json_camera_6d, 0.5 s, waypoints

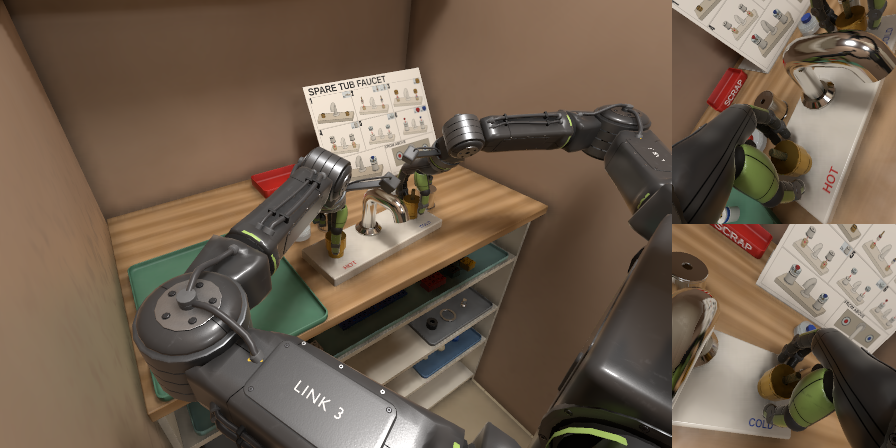R 181 -53 842, 1 82 57, -41 -52 75, 55, tips 15 12 124, 24 82 125, 6 82 125, -10 41 64, -22 39 59. L -1 28 727, 1 83 56, 2 56 -83, 54, tips 15 -12 124, 24 -81 125, 6 -81 125, -10 -41 65, -21 -38 58. Base. Camera 505, -1 -82 -57
{"right": {"position": [0.181, -0.053, 0.842], "rotation": [-0.911, 0.241, -0.334, -0.411, -0.516, 0.752], "gripper": 0.055, "thumb": [0.015, 0.012, 0.124], "index": [0.024, 0.082, 0.125], "middle": [0.006, 0.082, 0.125], "ring": [-0.010, 0.041, 0.064], "little": [-0.022, 0.039, 0.059]}, "left": {"position": [-0.001, 0.028, 0.727], "rotation": [1.000, -0.015, 0.009, 0.016, 0.561, -0.828], "gripper": 0.054, "thumb": [0.015, -0.012, 0.124], "index": [0.024, -0.081, 0.125], "middle": [0.006, -0.081, 0.125], "ring": [-0.010, -0.041, 0.065], "little": [-0.021, -0.038, 0.058]}, "base": [0.000, 0.000, 0.000]}

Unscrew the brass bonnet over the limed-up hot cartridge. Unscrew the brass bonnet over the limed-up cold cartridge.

{"right": {"position": [0.180, -0.053, 0.843], "rotation": [-0.904, -0.229, 0.362, 0.428, -0.520, 0.739], "gripper": 0.055, "thumb": [0.015, 0.012, 0.124], "index": [0.024, 0.082, 0.125], "middle": [0.006, 0.082, 0.125], "ring": [-0.010, 0.041, 0.065], "little": [-0.021, 0.039, 0.059]}, "left": {"position": [-0.001, 0.026, 0.728], "rotation": [0.655, 0.418, -0.629, -0.755, 0.381, -0.533], "gripper": 0.054, "thumb": [0.015, -0.012, 0.124], "index": [0.024, -0.081, 0.125], "middle": [0.006, -0.082, 0.125], "ring": [-0.010, -0.041, 0.066], "little": [-0.021, -0.038, 0.059]}, "base": [0.000, 0.000, 0.000]}
